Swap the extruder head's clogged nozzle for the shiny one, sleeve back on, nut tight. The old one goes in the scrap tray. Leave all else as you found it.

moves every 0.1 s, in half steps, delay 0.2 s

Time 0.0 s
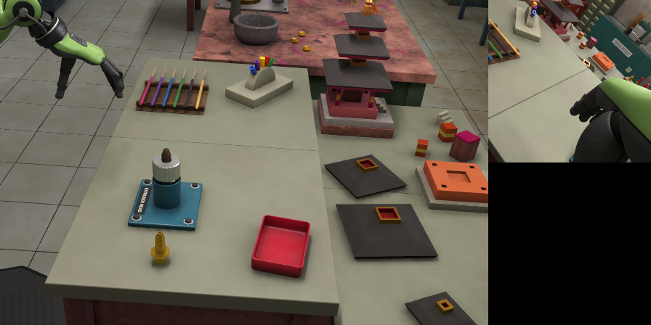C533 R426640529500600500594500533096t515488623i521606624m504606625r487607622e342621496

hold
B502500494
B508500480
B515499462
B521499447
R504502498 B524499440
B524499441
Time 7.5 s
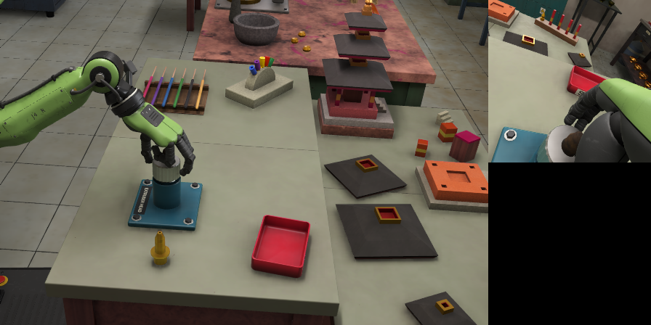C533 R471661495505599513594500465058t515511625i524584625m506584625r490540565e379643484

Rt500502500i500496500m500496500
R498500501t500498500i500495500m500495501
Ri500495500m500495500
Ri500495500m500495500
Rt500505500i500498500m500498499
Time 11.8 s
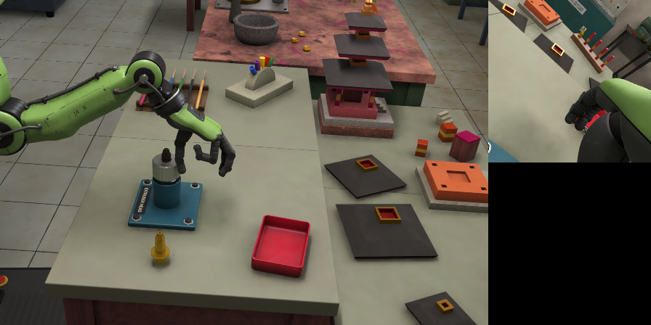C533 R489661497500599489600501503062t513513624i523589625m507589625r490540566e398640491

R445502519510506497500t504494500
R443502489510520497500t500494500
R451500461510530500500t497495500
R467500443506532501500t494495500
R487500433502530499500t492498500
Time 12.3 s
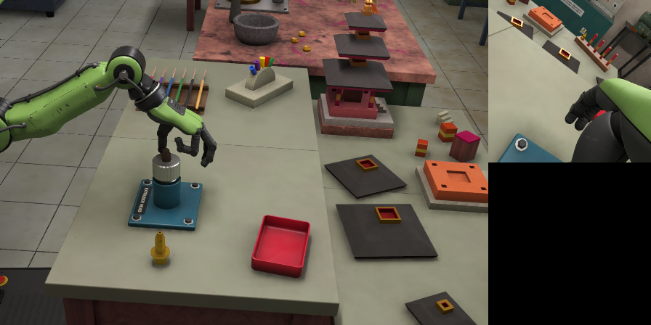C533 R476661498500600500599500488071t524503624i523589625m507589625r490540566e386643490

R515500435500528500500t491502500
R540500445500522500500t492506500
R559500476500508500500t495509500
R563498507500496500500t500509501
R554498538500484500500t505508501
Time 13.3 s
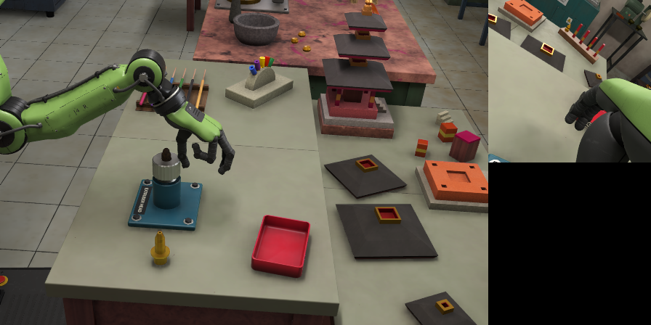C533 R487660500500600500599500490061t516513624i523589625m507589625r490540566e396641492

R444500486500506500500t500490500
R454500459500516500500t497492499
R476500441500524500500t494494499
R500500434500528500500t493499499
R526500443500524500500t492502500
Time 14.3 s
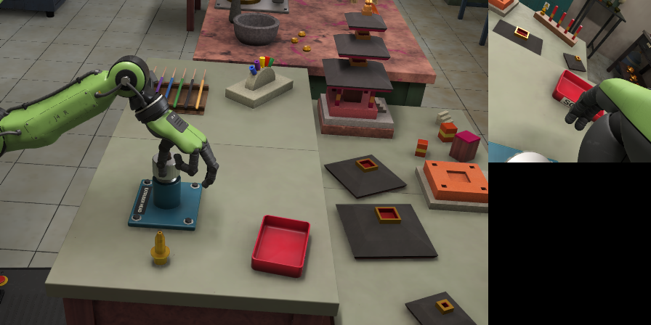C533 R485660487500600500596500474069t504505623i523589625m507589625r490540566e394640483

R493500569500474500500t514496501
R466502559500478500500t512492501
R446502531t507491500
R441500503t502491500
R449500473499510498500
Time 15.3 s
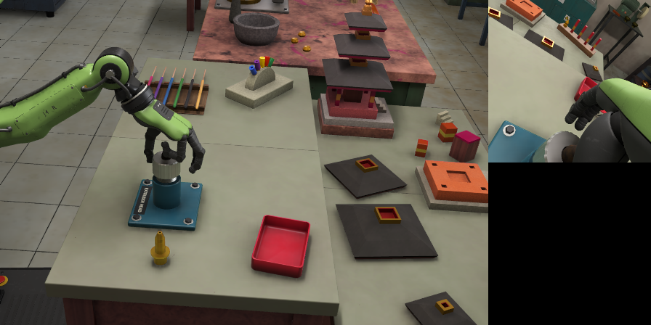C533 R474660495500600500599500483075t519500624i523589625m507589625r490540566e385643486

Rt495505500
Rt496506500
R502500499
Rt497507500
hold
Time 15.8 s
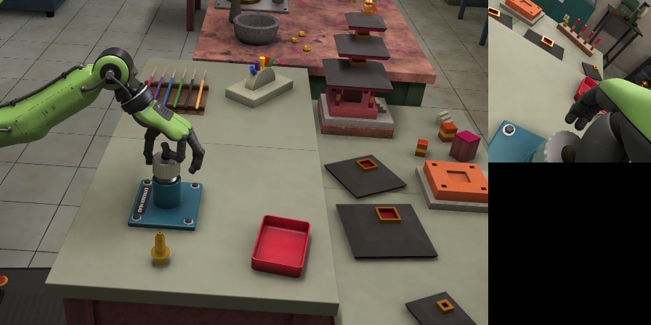C533 R474660495500600500599500484073t514501624i523589625m507589625r490540566e385643486

Rt499508501
R508498480500510500500
R513496452500522500500t500508501
R528498446500522500500t500510501
R547498459500516500500t502511501
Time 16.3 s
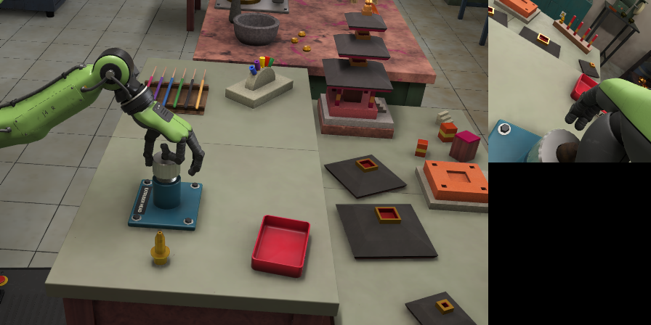C533 R475660489500600500597500474073t511502624i523589625m507589625r490540566e385642482

R558498488502504499500
R560498519500492497500t507508500
R545498546500482500500t508503500
R524500561500474500500t508499500
R497500566499474498500t507494500
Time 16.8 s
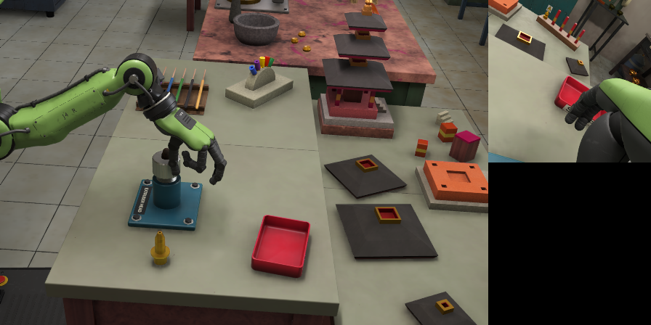C533 R488659492500600500598500479059t513515624i523589625m507589625r490540566e397640485

R471500560500476500500t505492500
R452502539500486500500t503490500
R442502512t499489500
R446502482500508500500t496490500
R457500457500518500500t494492500
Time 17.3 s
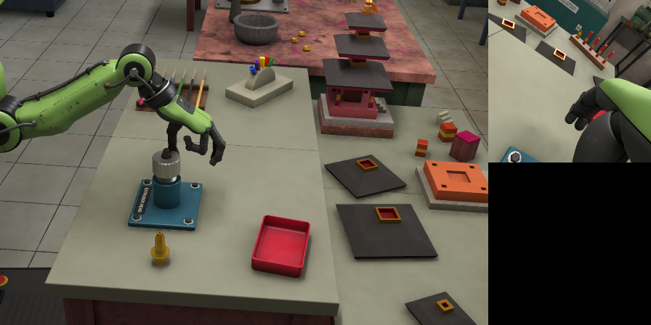C533 R479659501500600500600500492068t522506624i523589625m507589625r490540566e390642493

R477500440500524500500t493496500
R500500434500528500500t493501500
R524500444500524500500t495504500
R546500460500516500500t497507500
R556500490500504500500t500508500
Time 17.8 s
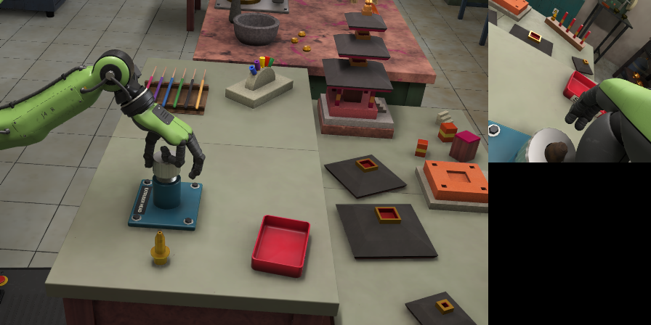C533 R478660486500600500596500471077t511498624i523589625m507589625r490540566e387641481

R559500517500492500500t504508501
R544500545500482500500t508506501
R525500563500476500500t512503501
R496500567500474500500t513496501
R470500558500478500500t510492501
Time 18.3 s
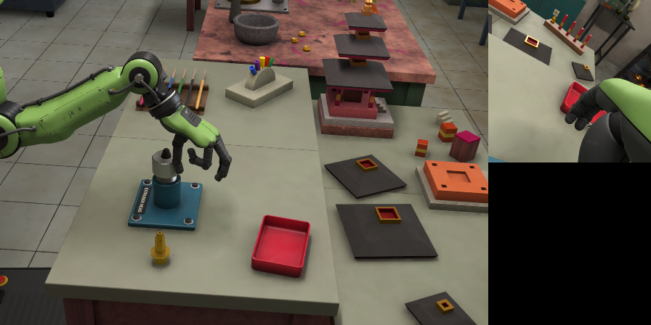C533 R489659496500600500599500485061t513513624i523589625m507589625r490540566e398640488

R451502535500486500500t505491500
R441502510t501492500
R446502482500506500500t498494499
R460500460502518499500t496496500
R467498464502520499500t494498500
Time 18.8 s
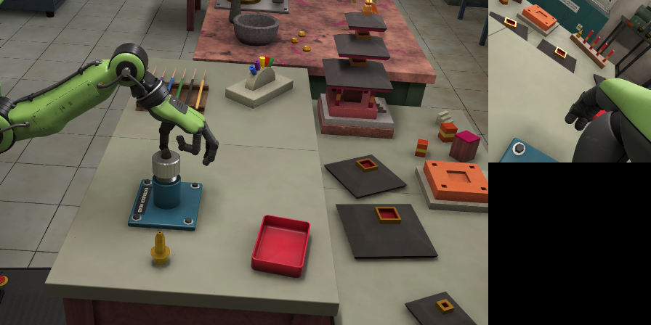C533 R477659500500600500600500491071t522504624i523589625m507589625r490540566e388643491

R470494485504514499500t494500500i500498500m500498500
R477494499507510500500t496506500i500497500
R490496503506510498500t499518500i500492500m500492499r500501498
R498500501504506499500t499505500i500497500m500497500r500501500
Rt500508500i500495500m500495499
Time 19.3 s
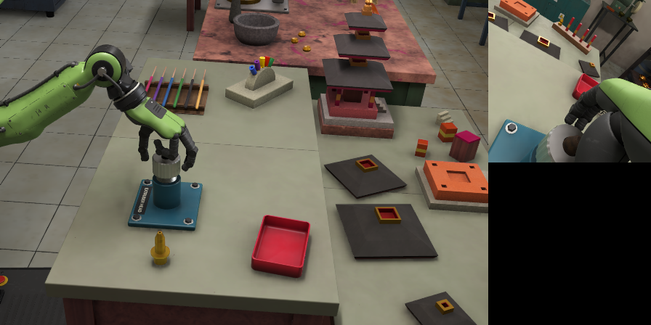C533 R471658496502600505597499477059t515511625i523584625m507585625r490540565e381643486

Rt500496500i500502500m500502500r500500501
hold
Rt500501500i500498500m500499501
Rt500505500i500495500m500495500
R500502500t500505500
Rt500505500i500495500m500495500
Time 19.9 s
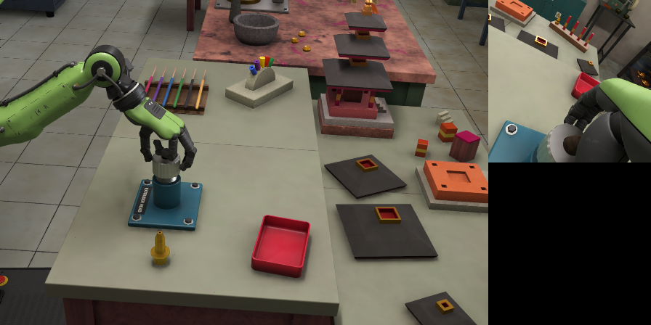C533 R471659496502600505597500477055t515512625i523582625m507583625r490541566e382643486

Rt499500500i500499500m499500500
Rt500509499i500496500m500496499r500500499
Rt501517497i499492499m500492498r500500497
R500500500497494502500t501523496i499489499m500490498
R501498502491486501500t501521496r500500497
R501496502491486501500t501522496i499488498m500488498r500500497
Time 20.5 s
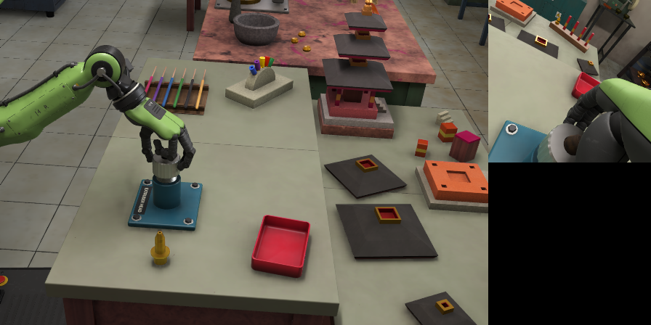C533 R471659496501600504598500478050t516515624i524579625m506580625r490541563e382643486

R501494502494492502500
R500490500500502500500r500500497
R499486498508512497500r500501497
R499488498508512497500
Rr500501497
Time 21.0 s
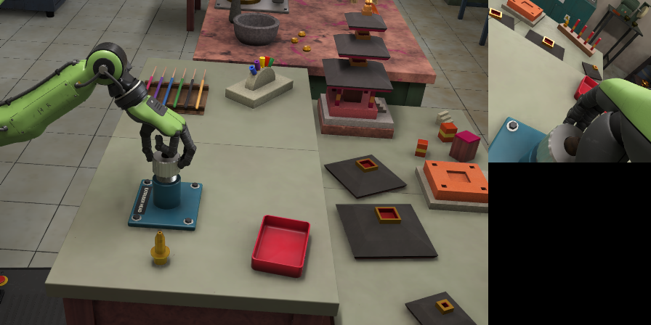C533 R471657496501600502598500481049t515515624i524579625m507579625r490541559e383643486

hold
hold
R498482501500502500500r500501499
R498466501
R500458500500502500500
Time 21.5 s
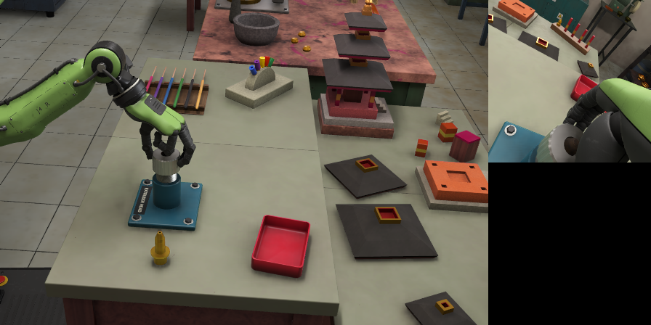C533 R471656495501600504598500478049t515515624i524578625m507579625r490542556e383643486

R501456502
R501456502501502502500
R502456503
R512460516500492500500
R525468531497484500500
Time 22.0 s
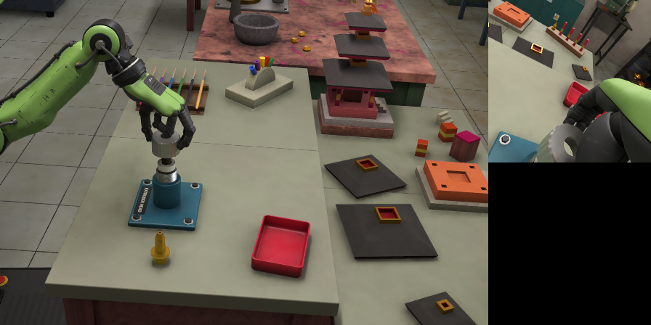C533 R471644496501600504597500476049t515515624i524578625m507579625r490543556e391641486

R538484547498474501500
R547500560497468500500
R553520568499466498500
R552534571499466498500
R551548569497468500500
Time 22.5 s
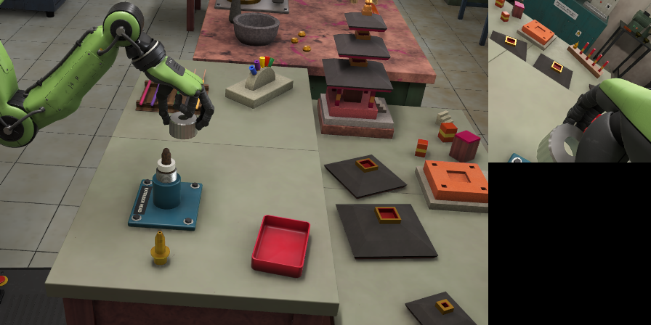C533 R483644510500600502600500503049t515515624i524578625m507579625r490543556e401640499

R549560566497472500500
R545574556500480500500
R535582546500486500500
R524590534499492498500
R517592524500496497500
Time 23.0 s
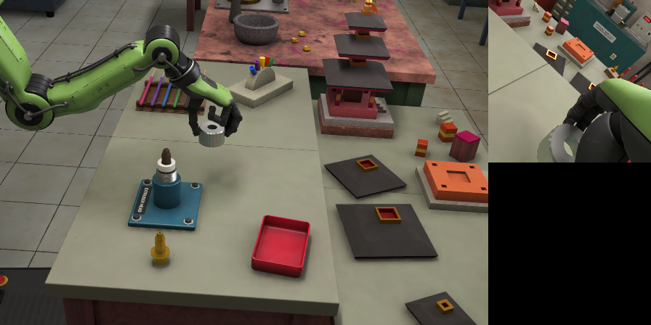C533 R494660524499600500597501522049t515515624i524578625m507579625r490543556e404638510

R508582514
R502566506
R500546500
R499526498
R499510498
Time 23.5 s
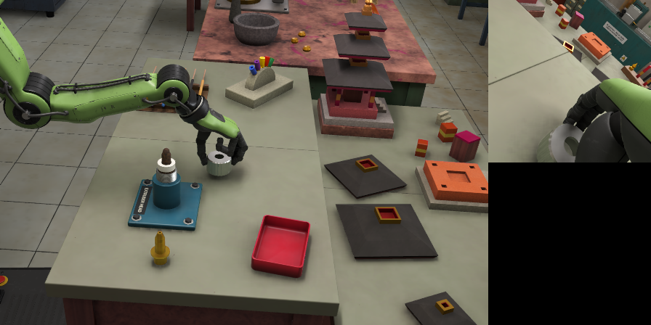C533 R497680528500600500597500524049t515515624i524578625m507579625r490543556e402638511

hold
hold
R499502498t502517497i499492499m499492498
Rt501506500i500497500m500497500
Rt500499500i500501500m500501500
Rt500498500i500502500m500502500
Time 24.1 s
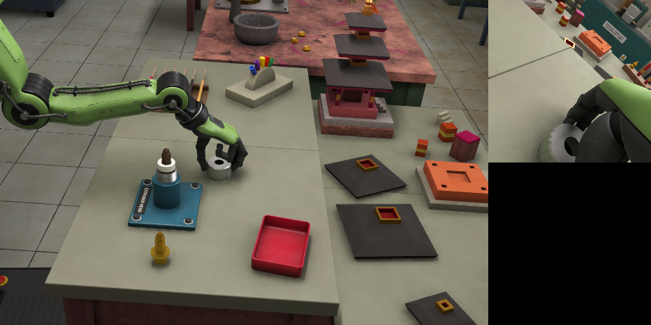C533 R497681528500600500597500524050t516514624i524579625m506579625r490543556e401638511

R500500500t500497500i500503500m500504500
R500492500t500496500i500504500m500504500
R500476500t500492500i500508500m500508500r500498504
R500462500t500504500i500496500m500496500r500497510
R494456495502502489500t500507500i500496500m500496500r500498509
R487454489505508479500t500504500i500497500m500497500r500499506
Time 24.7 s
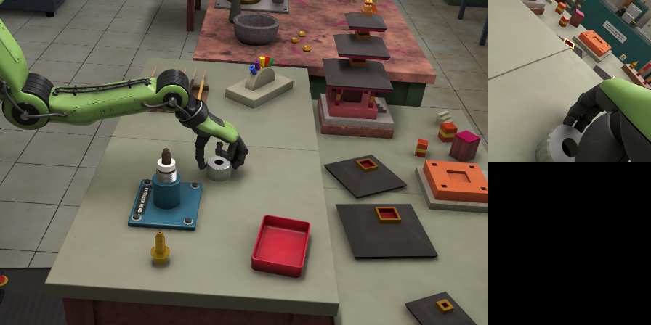C533 R497678528500600500597500524064t515507625i524586625m506586626r490542558e402638511

R479456481508512473500t500501500i500499500m500499500
R474456474507514468500t500504499i500497500m500497499
R470454468507514465500t500502500i500497500m500496500
R466448463507514468500t500503500m500498500
R458438454505514472500t500499500
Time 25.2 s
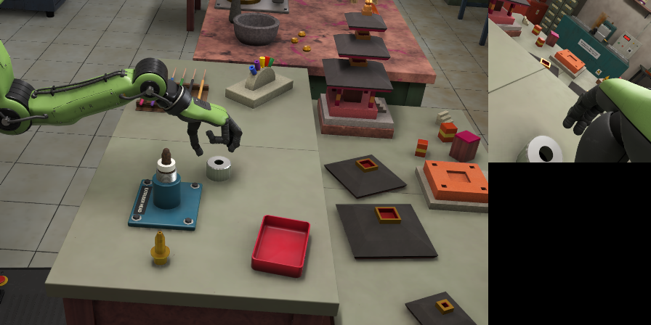C533 R492664522526596505595474514048t516516624i524579625m506579625r490540566e386643509

R451432444504512478500
R449432438501512492500t499500500
R451438434497512507500
R455452436499516520500
R460470443501520529500
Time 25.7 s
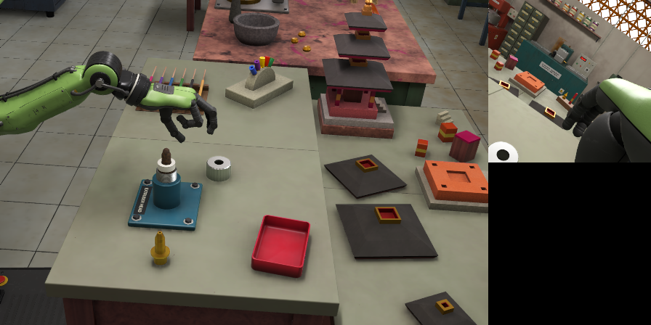C533 R480647507539592503592461502048t515515624i524578625m506579625r490540566e374645495

R469496453500520532500
R479520463500518532500
R488538476501516533500
R496546488501512533500t500504500i500496500m500496500
R502552496500506524500t500505500i500495500m500495500
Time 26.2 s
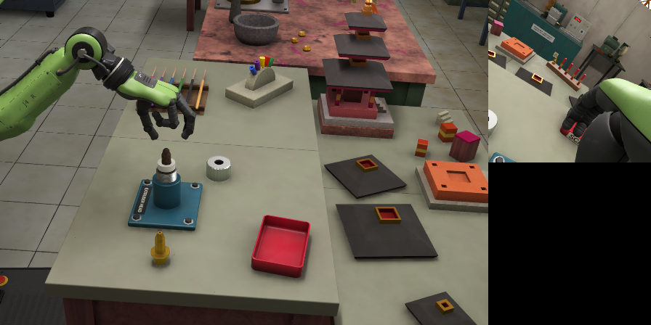C533 R471646497516599500598484487048t515516624i524578625m506579625r490540566e381643485

R503550500500500514500i500495500m500495500
R500540500500498507500t500504500i500495500m500495500
R499526498t500504500i500495500m500495500
R499514498t500504500i500495500m500495500
Rt500504500i500495500m500495500
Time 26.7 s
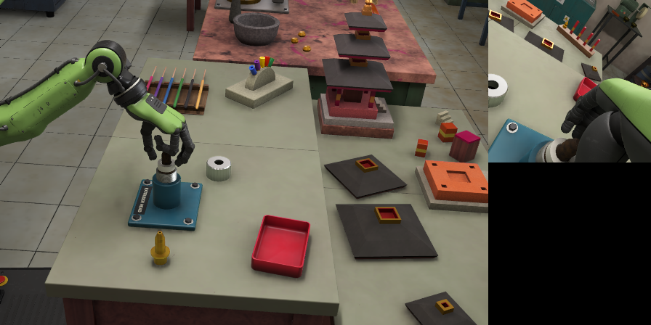C533 R471658496500600500599500484036t515521624i524572625m506572625r490540566e382643486

Rt500504500i500498500m500495500
R500498500t500502500m500499500
R500484500t501506499i499497499m500498499r500501499
R500470500500502500500t501510498i499495499m500496498r500500497
R500460500t501511497i499494498m500494497
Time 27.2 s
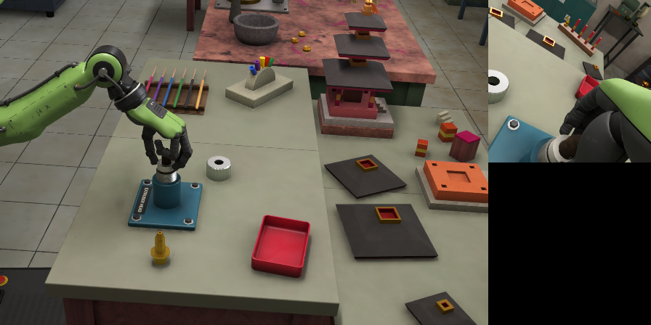C533 R471658496500600500599500484030t515524625i524569626m506569626r490540565e382643486

R500458500500502500500t501512497i499493499m500493498r500500497
R500462500500502500500r500500497
R500468500
R500480500r500500497
hold
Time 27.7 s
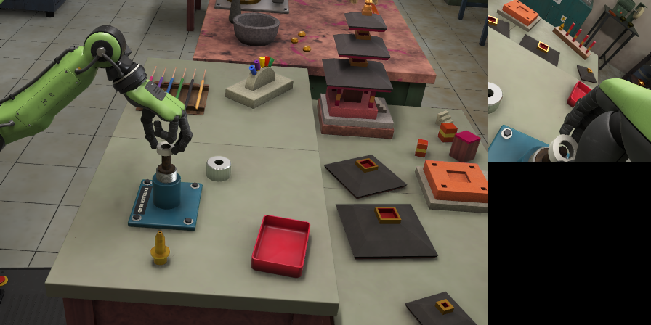C533 R471648496500600500598500482028t515525624i524568626m507568625r490540561e388642486

Rr500501497
hold
R501498502
R507488500500502500500r500501499
R517480500
R537486501
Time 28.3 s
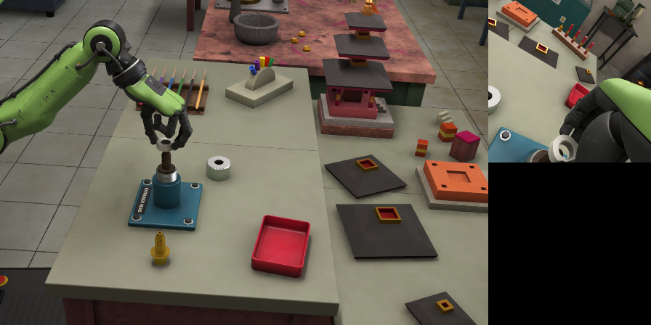C533 R471646496500600500598500481028t515525624i524568626m507568625r490541557e390642486

R559502500r500501499
R576522500500498500500
R585540499500496500500
R582554498
R578562499499496498500
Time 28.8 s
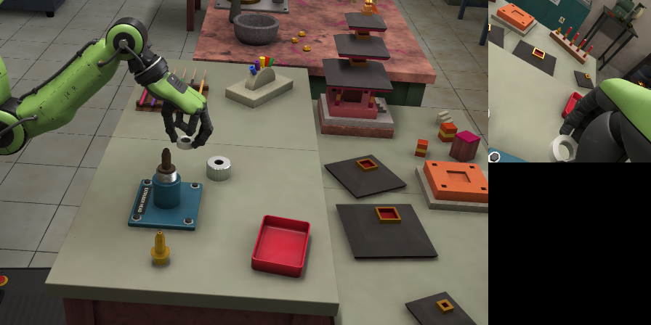C533 R488649495499600500598501482028t515525624i524568626m507568625r490543556e402638489

R569572500500496497500
R560580499500496497500
R548586498499496498500
R538586498
R522576499502498499500
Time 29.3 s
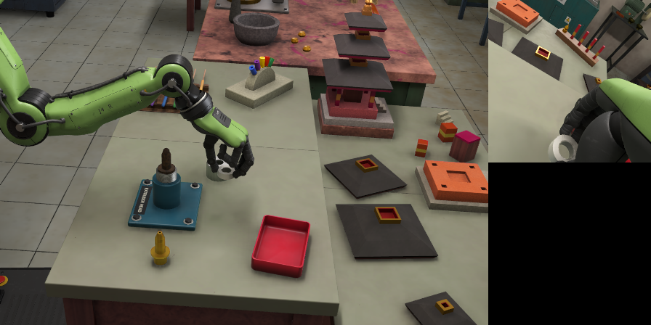C533 R504666495499600500599501486028t515525624i524568626m507568625r490543556e410635492

R508562501500498497500
R500544500499498498500
R497528500
R500512500
hold
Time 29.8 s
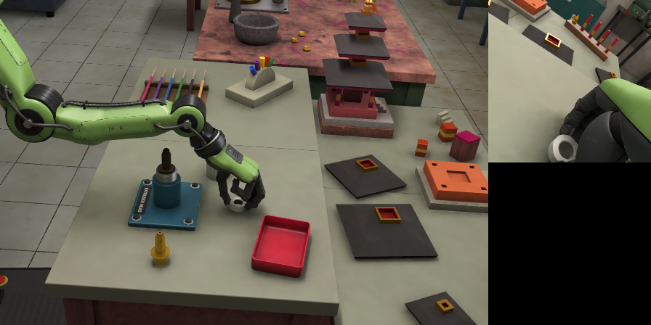C533 R508683495500600500599500488028t515525624i524568626m507568625r490543556e411635493

R500502500500500500500
hold
Rt500509499i500495499m500496499
Rt500503500i500498500m500499500
R500504500t500499500i500501500m500501500
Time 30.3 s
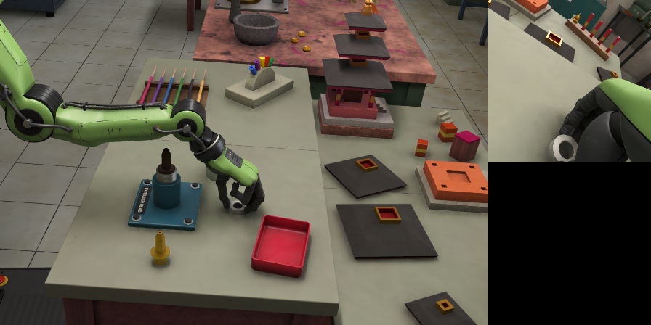C533 R508684495500600500599500488029t515524625i524568626m507568625r490543556e411635493

Rt500498500i500503500m500502500
Rt500497500i500504500m500504500
R500498500t500496500i500505500m500505500
R500490500t500491500i500510500m500509500r500498504
R500478500500500497500t500494500i500508500r500497506
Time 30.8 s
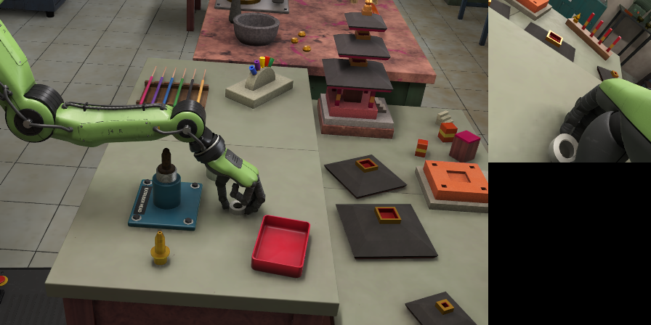C533 R508684495500600500599500488037t515520625i524573626m507572626r490543556e411635493

R500466500500500493500i500505500r500497507
R496456501498498484500i500501500r500499506
R490450500500496476500t500507500i500495500m500495500r500500505
R486442500498496470500i500494500r500501503
R481434501499494467500i500494500m500494500
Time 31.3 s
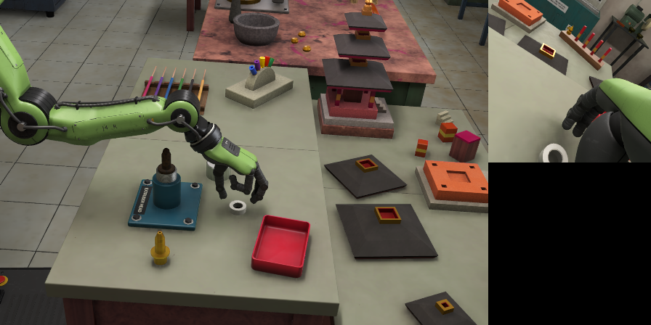C533 R507673495514599500598486489044t515518625i524577626m507576626r490540565e405637491

R470426502497494465500t500505500i500494500m500495500
R460420502497494468500t501507499i499495499m500496499r500500499
R450416501498496477500t500502500i500497500m500497500r500499500
R441418503498498484500r500499500
R432428504499500496500r500500501
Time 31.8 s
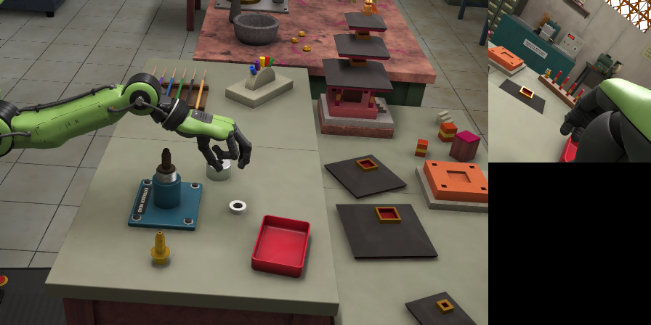C533 R500654495539592499592461494029t515526624i523569625m507570625r490540566e389642486

R425438504503504508500t500499500
R419456503504508519500r500501500
R419478503504510527500
R433508503503508532500
R452534502503508535500t500505500i500494500m500495500
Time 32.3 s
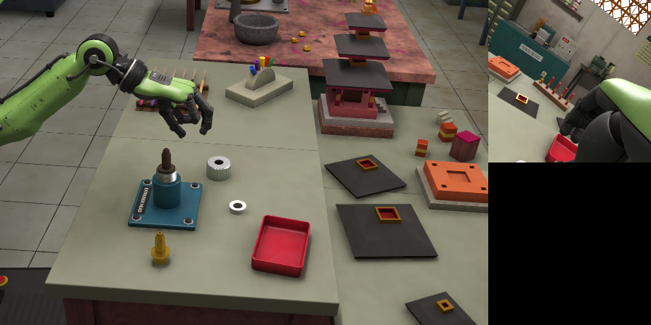C533 R479640496531595499594469490030t515524625i524569626m507569626r490540566e382643483

R474550501503508535500i500493500
R490558500501506533500t500505500i500493500m500494500
R498558501501502526500t500505500i500493500m500494500
R501550502502500516500t500505500i500493500m500494500
R500538500500500507500i500493500m500494500
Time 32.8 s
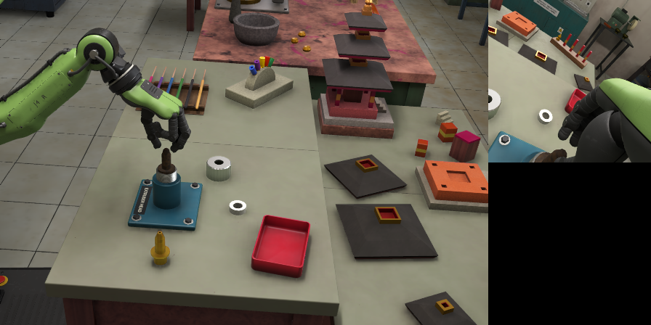C533 R471654496502600500599498484016t515531625i524560626m507562626r490540566e384643486

R499526498t500500499i500492499m500499499
R500514500t500505498i499496498m500496498
Rt501516495i498492497m499492496r500500498
R497504500t503526491i497489495m499487495r500500497
Rt503529489i497487495m499486494
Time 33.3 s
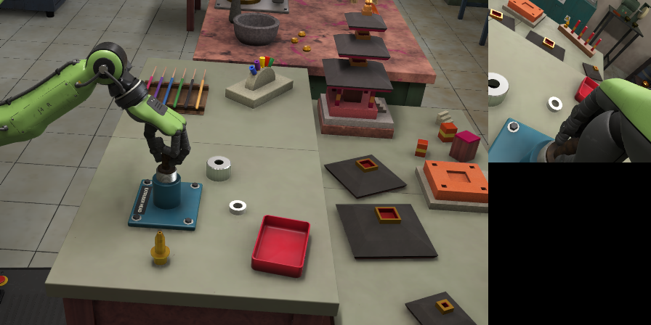C533 R471658496500600500599500484010t515533624i524555626m506560625r490541565e383643487

Rr500500497
R500502500i496487494m499485493r500500497
R500494500
R500484500r500500497
R500476500
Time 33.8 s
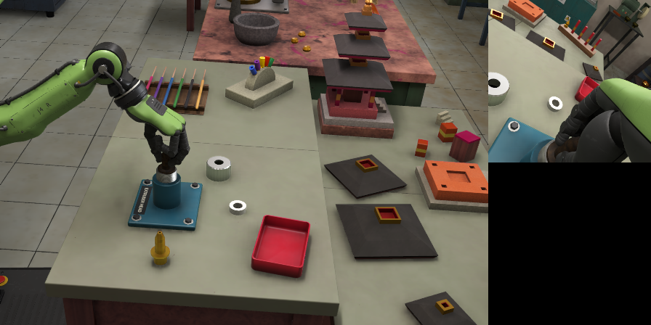C533 R471658496500600500599500484008t515534624i524555625m506560625r490541561e383643487

R500468500500502497500
R498466501r500501497
R498470501
R500478500
R500492500t503523490i497489495m500486493r500501499
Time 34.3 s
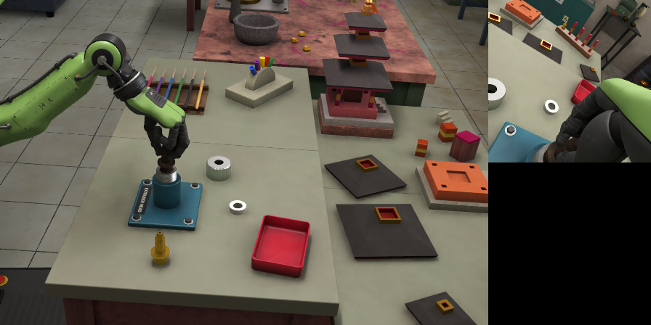C533 R471652496501600500599499483008t515534624i524554625m505560626r490541557e385643486

Rt502519493i498492497m500488495
Rt503521492i497490496m500487494r500502499
R500498500t503524490i497488495m500486493
R508488497500504500500
R521480488500506500500t502523491i497488495
